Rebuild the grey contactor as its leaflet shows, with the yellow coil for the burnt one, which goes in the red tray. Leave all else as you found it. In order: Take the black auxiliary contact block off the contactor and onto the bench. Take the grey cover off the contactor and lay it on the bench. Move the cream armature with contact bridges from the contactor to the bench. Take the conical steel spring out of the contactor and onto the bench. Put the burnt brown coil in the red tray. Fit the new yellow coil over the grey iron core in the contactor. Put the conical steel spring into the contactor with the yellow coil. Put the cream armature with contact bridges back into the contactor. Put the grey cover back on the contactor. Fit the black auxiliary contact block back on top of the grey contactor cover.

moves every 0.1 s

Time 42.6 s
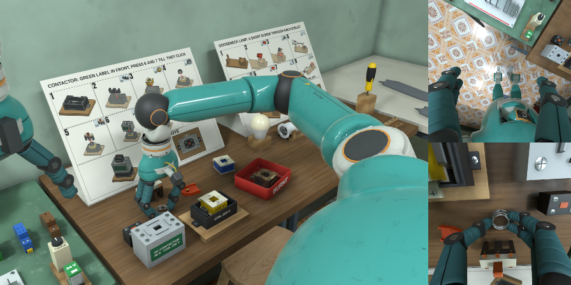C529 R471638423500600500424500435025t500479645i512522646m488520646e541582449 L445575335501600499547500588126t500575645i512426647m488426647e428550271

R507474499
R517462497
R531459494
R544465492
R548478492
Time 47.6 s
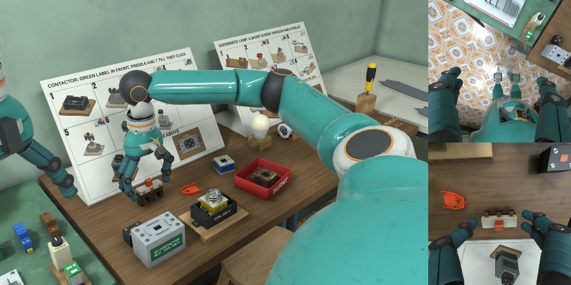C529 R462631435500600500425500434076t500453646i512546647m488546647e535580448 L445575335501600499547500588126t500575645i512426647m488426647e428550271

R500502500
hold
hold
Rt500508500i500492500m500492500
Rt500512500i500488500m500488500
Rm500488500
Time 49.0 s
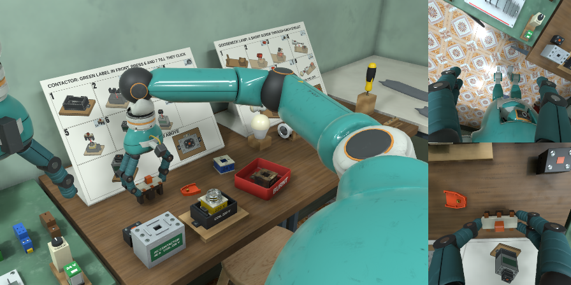C529 R463628435500600500425500434055t500463645i512536647m488535646e535580448 L445575335501600499547500588126t500575645i512426647m488426647e428550271

R518471492
R529468487500501500500
R538471482
R543476479
R546479479e538481502
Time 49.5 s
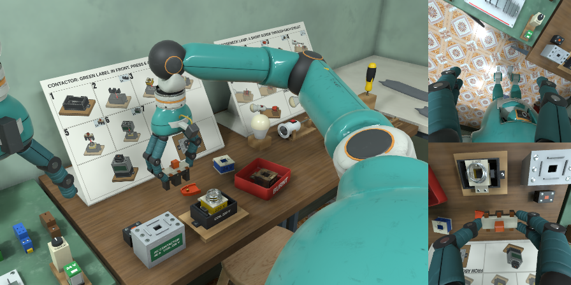C529 R482613426500600501424500435055t500463645i512536647m488535646e548572450 L445575335501600500547500588126t500575645i512426647m488426647e428550271

R545483480e537479499
R542488480
R533496484
R520504491
R509506496
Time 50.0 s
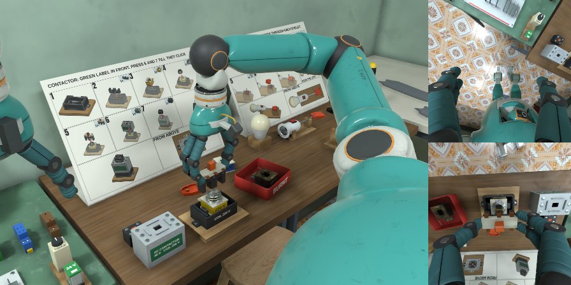C529 R500611418500600501424501435055t500463645i512535647m488535646e566564449 L445575335501600500547500588126t500575645i512426647m488426647e428550271

R502504498499500500500
hold
hold
hold
R501507500
R501513500
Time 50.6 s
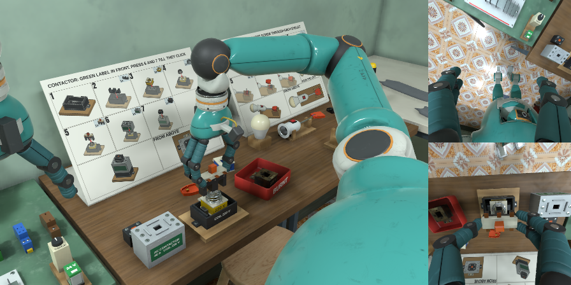C529 R500613418500600500424500435055t500463645i512535647m488535646e567564449 L445575335501600499547500588126t500575645i512426647m488426647e428550271

R501514500
R501512500
R500510500
R500508500
R500504500
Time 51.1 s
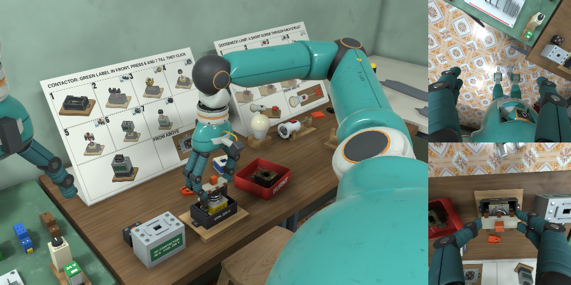C529 R500619418500600500424500435055t500463645i512535647m488535646e567565449 L445575335501600499547500588126t500575645i512426647m488426647e428550271

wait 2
Rt500505500i500496500m500496500
Rt500499500i500499500m500499500
Rt500498500i500502500m500501500
R500498500t500497500i500503500m500503500
R500490500t500497500i500504500m500504500
R500482500t500493500i500508500m500508500
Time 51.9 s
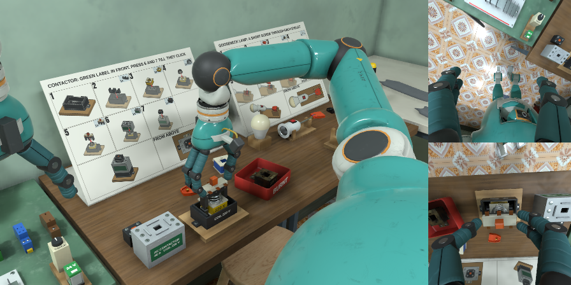C529 R500616418500600500424500435062t500459645i512539647m488539647e567565449 L445575335501600499547500588126t500575645i512426647m488426647e428550271

R498477499t500485500i500515500m500516500
R494477496t500482500i500519500m500519500
R482483485t500485500
R469490473
R459496465e435511497
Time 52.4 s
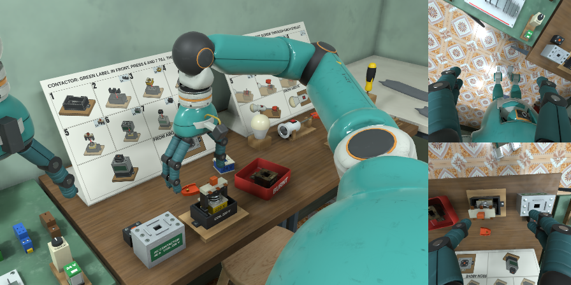C529 R490607410500600500424500435100t500440646i512558647m488558647e554567450 L445575335501600499547500588126t500575645i512426647m488426647e428550271

R455502462500501500500
R459514465
R467526472
R481527484
R493522494
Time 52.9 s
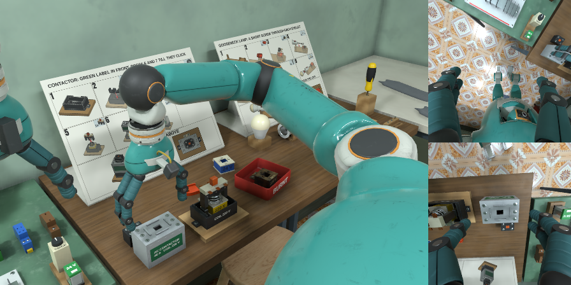C529 R473617395500600500424501435101t500440646i512559647m488558647e526574444 L445575335501600499547500588126t500575645i512426647m488426647e428550271

R499512499
hold
R500500500
hold
R500501500
R500507500
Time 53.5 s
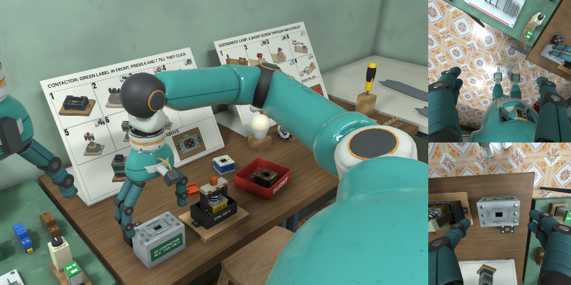C529 R473619395500600500424500435102t500440646i512559647m488558647e526576444 L445575335501600499547500588126t500575645i512426647m488426647e428550271

R500515500
R501522500
R501524500
R500520500
R500513500
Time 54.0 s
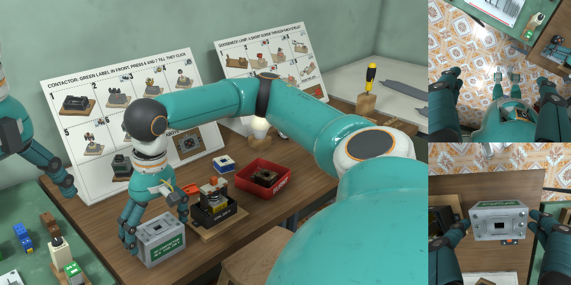C529 R473630395500600500424500435102t500440646i512559647m488558647e527582445 L445575335501600499547500588126t500575645i512426647m488426647e428550271

hold
R500501500
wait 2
Rt500509500i500492500m500492500
Rt500513500i500489500m500488500
Ri500489500
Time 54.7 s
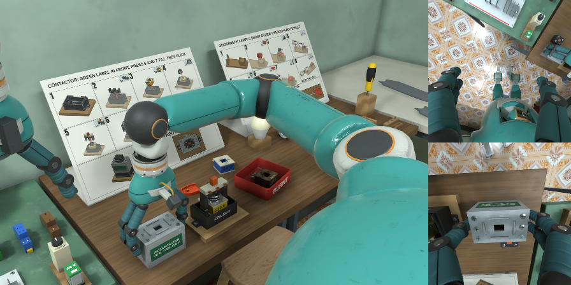C529 R473631395500600500424500435085t500448646i512551647m488551647e527582445 L445575335501600499547500588126t500575645i512426647m488426647e428550271

Rt500507500i500489500m500488500
Rt500497500i500498500m500498500
Rt500507501i500492500m500491500
Rt500518500i500487500m500486500
Rt500523499i500484499m500484499
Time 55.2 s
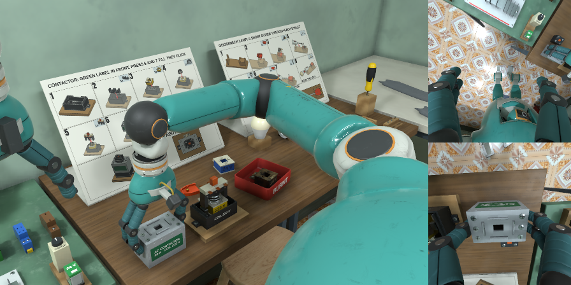C529 R473631395500600500424500435081t500449646i512547647m488547647e527582445 L445575335501600499547500588126t500575645i512426647m488426647e428550271

Rt500524498i500480498m500480498
Rt500526497m500479498
R500496500i500480498
R500488500
R501473502e501484500
R503457503e501475499
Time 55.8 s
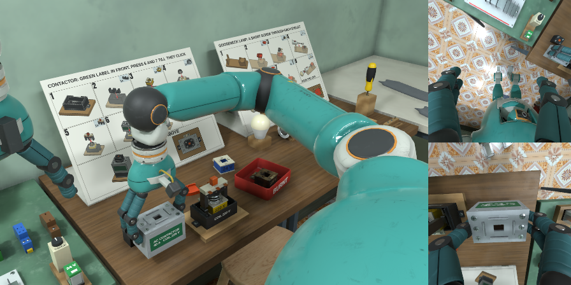C529 R473622396500600500424500435080t500450646i512547647m488547647e527579445 L445575335501600500547500588126t500575645i512426647m488426647e428550271

R508449508
R516448514e517470504
R526455522e535468507
R536468530e548475508
R541481535
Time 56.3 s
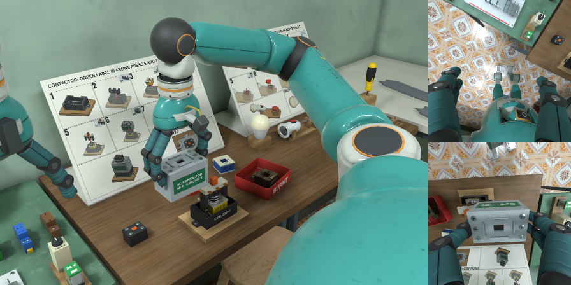C529 R487599407499600500424500435080t500450646i512547647m488547647e542563448 L445575335501600500547500588126t500575645i512426647m488426647e428550271

R542492536
R534501529500499499500
R520508518
R509509508
hold
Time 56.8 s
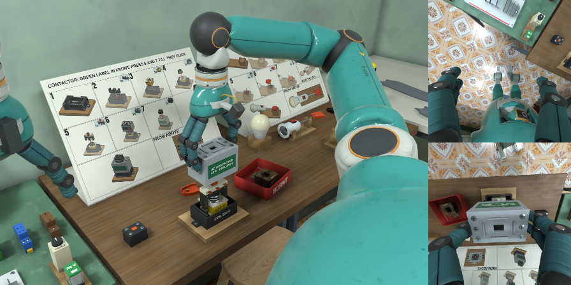C529 R500601418500600500424500435080t500450646i512547647m488547647e565560448 L445575335501600500547500588126t500575645i512426647m488426647e428550271

R500501500
hold
hold
R499507500
R499514500
R500520500
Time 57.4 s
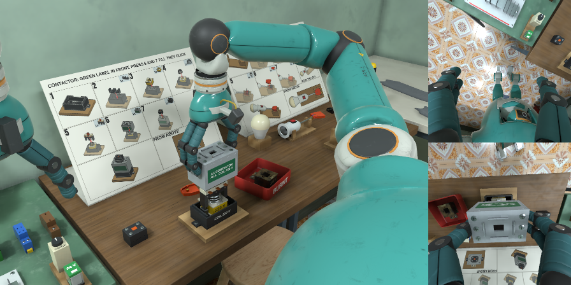C529 R500604418500600500424500435080t500450646i512547647m488547647e565561448 L445575335501600499547500588126t500575645i512426647m488426647e428550271

R500524500
R501525500
R501523500
R500518500
R500512500
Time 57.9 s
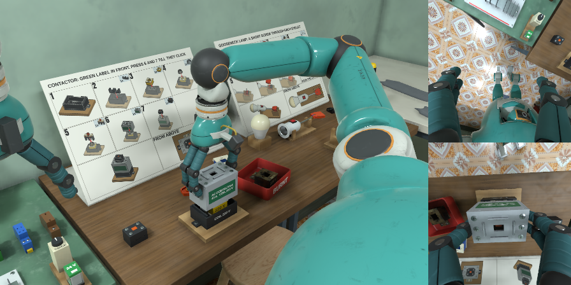C529 R500617418501600500424500435080t500450646i512547647m488547647e567564449 L445575335501600499547500588126t500575645i512426647m488426647e428550271

R500509500
R500509500
R500508500
R500507500
R500505500
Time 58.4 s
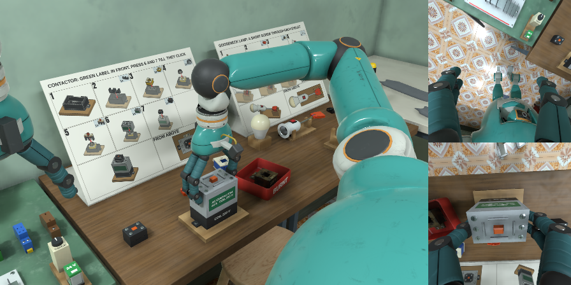C529 R500621418500600500424500435080t500450646i512547647m488547647e567565449 L445575335501600500547500588126t500575645i512426647m488426647e428550271

R500504500500500500500
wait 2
R500502501
R500499501
R500498501
R499497500
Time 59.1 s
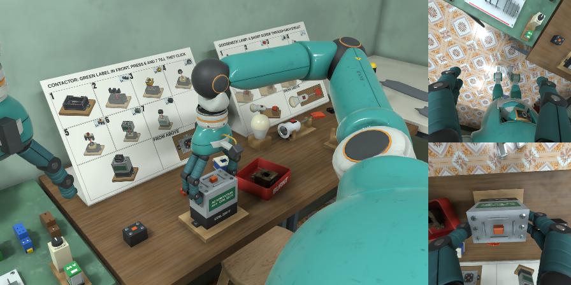C529 R500621418500600500424500435080t500450646i512547647m488547647e567565449 L445575335501600499547500588126t500575645i512426647m488426647e428550271

hold
hold
Rt500513500i500490500m500489500
R500497501t500499500i500499500m500499500
R500496501t500498500i500502500m500502500
R500495500t500497500i500503500m500503500
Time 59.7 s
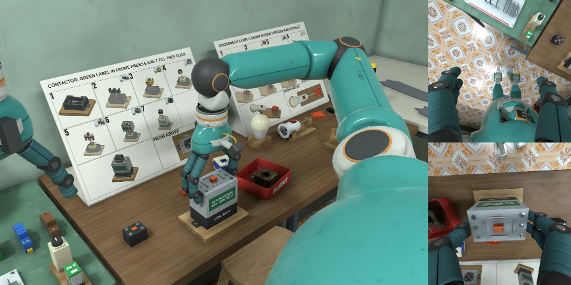C529 R500620418500600500424500435084t500447646i512549647m488549647e567564449 L445575335501600500547500588126t500575645i512426647m488426647e428550271

R500490500t500497500i500503500m500503500
R500484500t500493500i500508500m500508500
R497478499t500493500i500509500m500509500
R491475497e487495500
R477482491t500498500
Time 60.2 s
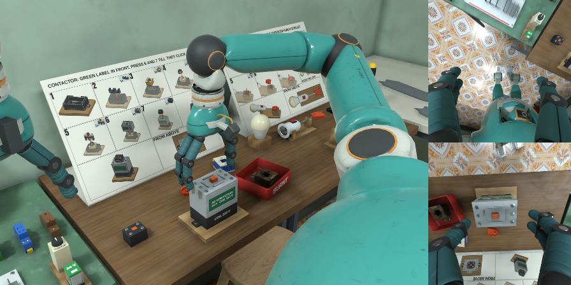C529 R497609417500600500424500435101t500440646i512558647m488558647e564563449 L445575335501600499547500588126t500575645i512426647m488426647e428550271

R461490485
R450498481
R447505480
R448513481
R452521482
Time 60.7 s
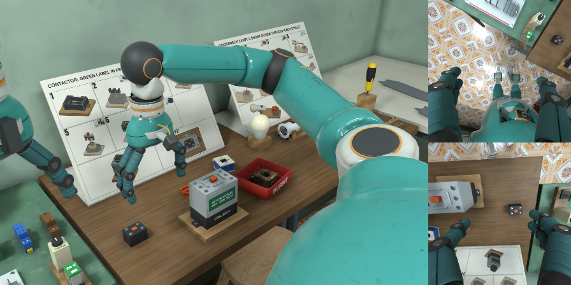C529 R469611407501600500424500435101t500440646i512558647m488558647e533569446 L445575335501600499547500588126t500575645i512426647m488426647e428550271

R462533486
R473540490
R486534495
R496523499
R500511500
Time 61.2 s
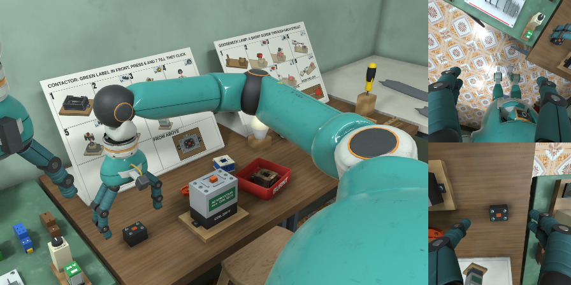C529 R459627403500600500424500435101t500440646i512558647m488558647e521579442 L445575335501600499547500588126t500575645i512426647m488426647e428550271

hold
hold
hold
R501506501t500509500i500493500m500493500e502499501
R501512501500499500500t500513500i500489500m500489500
R500517500i500489500m500489500
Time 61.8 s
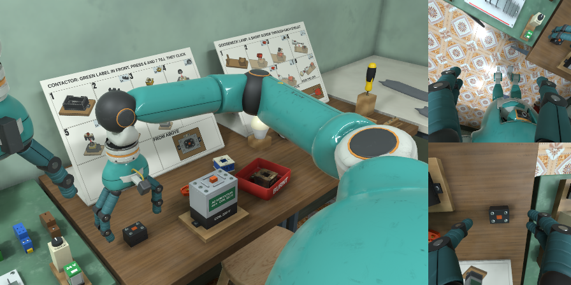C529 R459630403500600500425500434090t500446646i512554647m488553647e522579442 L445575335501600499547500588126t500575645i512426647m488426647e428550271

R500519499t500507500i500489500m500489500
R500515500t500504500i500489500m500489500
R500510500t500503500i500489500m500489500
R500505500t500505500i500495500m500495500
Rt500507500i500495500m500495500
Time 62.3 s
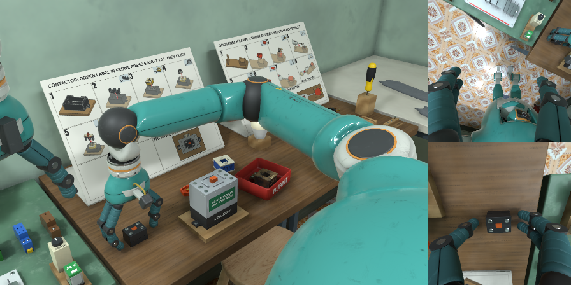C529 R459637403500600500425500434067t500455646i512539647m488538647e522583442 L445575335501600499547500588126t500575645i512426647m488426647e428550271

Rt500508500
Rt500503499i500493499m500493499
Rt500503500i500499500m500499500
Rt500505499i500496499m500496499
Rt500503500i500497500m500497500
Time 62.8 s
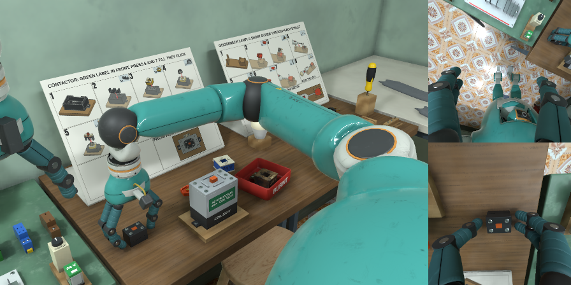C529 R459637403500600500425500434055t500462645i512534647m488534647e522583442 L445575335501600499547500588126t500575645i512426647m488426647e428550271

Rt500510500i500488500m500488500
Rt500512500
Rt500512500i500495500m500495500
Rt500501500i500496500m500496500
Rt500507498i500493498m500493498
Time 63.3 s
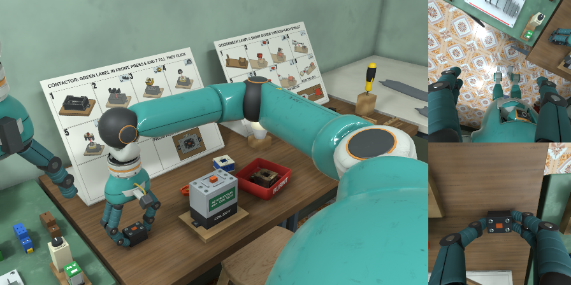C529 R459637403500600500425500434037t500472646i512526647m488526647e522583442 L445575335501600499547500588126t500575645i512426647m488426647e428550271

Rt500515495i500486496m500486496
Rt500521493i500484495m500484495
hold
R500499500i500484495m500484495
R501491500
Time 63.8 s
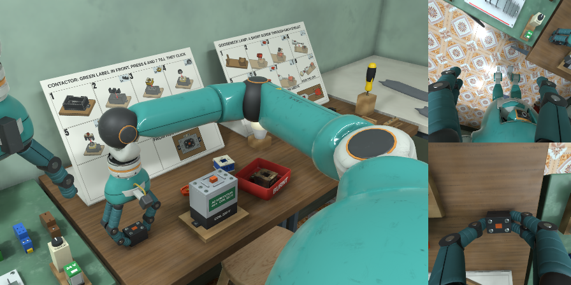C529 R459637403500600500425500434035t500472645i512524646m488524646e522583442 L445575335501600499547500588126t500575645i512426647m488426647e428550271

R502480501
R506464503
R514451505
R526450509i500485496m500485496
R538456514e535473511
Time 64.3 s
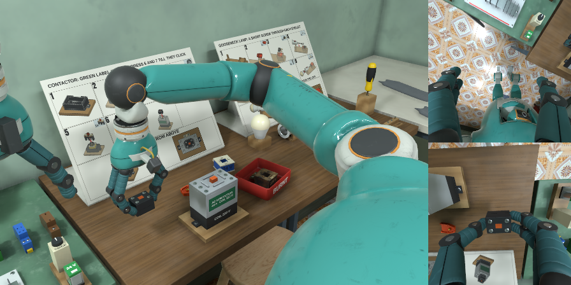C529 R466617406499600500425500434034t500472645i512524646m488524646e528573445 L445575335501600500547500588126t500575645i512426647m488426647e428550271

R548467518
R553477520t500519494
R555487520500501499500
R551492519i500486496m500486496
R536501514t500518494
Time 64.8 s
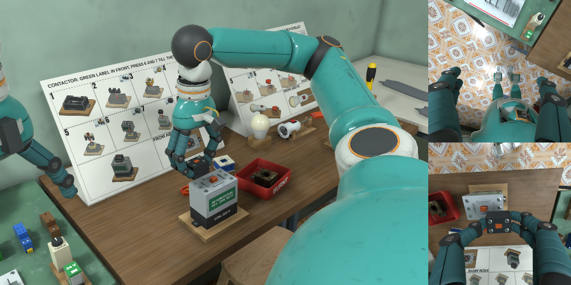C529 R494605416499600501424500435034t500472645i512524646m488524646e559563449 L445575335501600500547500588126t500575645i512426647m488426647e428550271

R521508508
R508507503
hold
hold
hold
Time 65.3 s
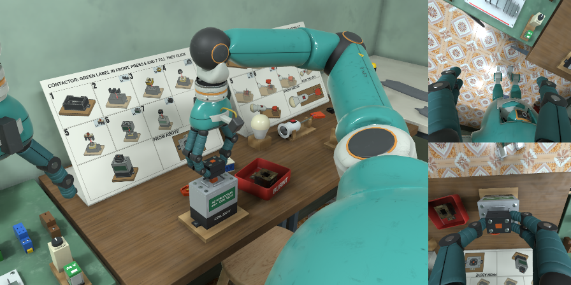C529 R500607418500600500424500435035t500472645i512524646m488524646e566562448 L445575335501600499547500588126t500575645i512426647m488426647e428550271

R500505500
R500509500
R500510500
R500509500
R500508500
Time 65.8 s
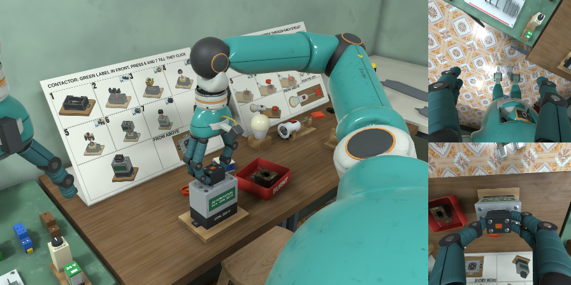C529 R500612418500600500424500435034t500472645i512524646m488524646e566563449 L445575335501600499547500588126t500575645i512426647m488426647e428550271

R501507500
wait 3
R500502500
R500500500
hold
R500499500
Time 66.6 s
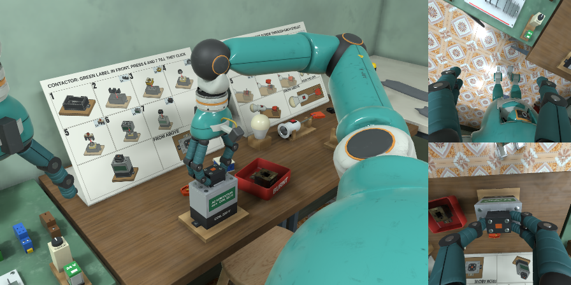C529 R500612418500600500424500435034t500472645i512524646m488524646e567563449 L445575335501600499547500588126t500575645i512426647m488426647e428550271

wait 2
Rt500514496i500489497m500489497
R500498500t500505499i500496499m500496499
Rt500499500i500501500m500501500
R500497500t500498500i500502500m500502500
R500490500t500497500i500503500m500503500
R500483500t500496500i500504500m500504500
R501472497t500488500i500513500m500513500
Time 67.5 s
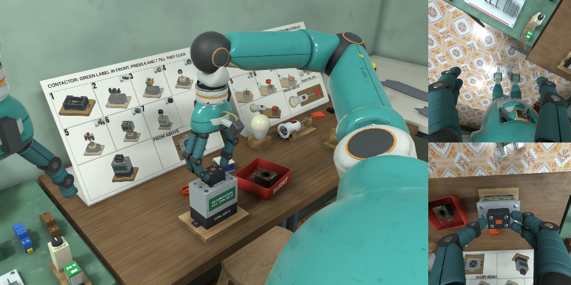C529 R500608418500600500424500435042t500469645i512527647m488527647e566562449 L445575335501600499547500588126t500575645i512426647m488426647e428550271

R502462494500501500500t500490500m500513500
R505457489t500493500i500510500
R507457485e488489498
R506467487
R503480491
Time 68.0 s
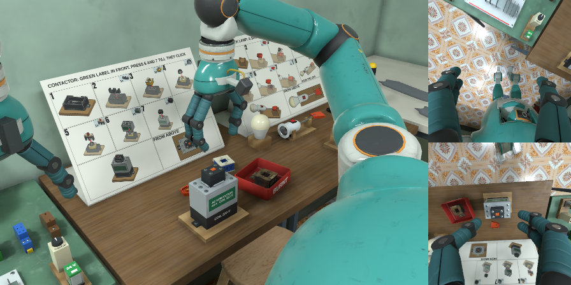C529 R502587412500600501424500435063t500459646i512539647m488540647e561557448 L445575335501600499547500588126t500575645i512426647m488426647e428550271

R501491496
hold
hold
hold
hold
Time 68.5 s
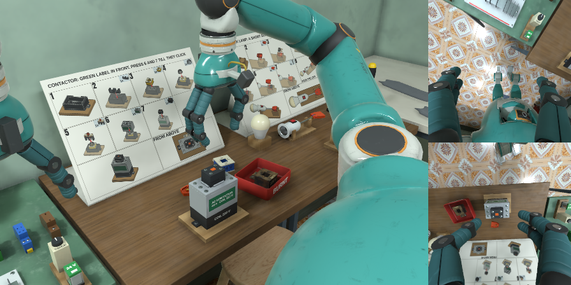C529 R503584411500600501424500435063t500459646i512540647m488540647e559557448 L445575335501600499547500588126t500575645i512426647m488426647e428550271

hold
hold
hold
hold
hold
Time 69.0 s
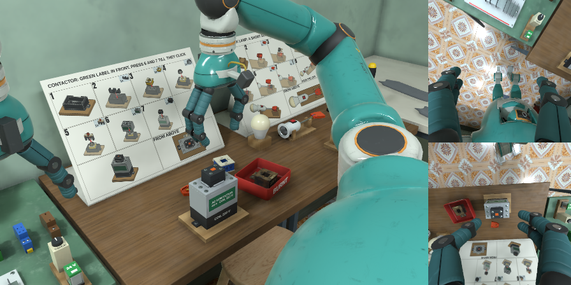C529 R503584411500600501424500435063t500459646i512540647m488540647e559557448 L445575335501600499547500588126t500575645i512426647m488426647e428550271

done
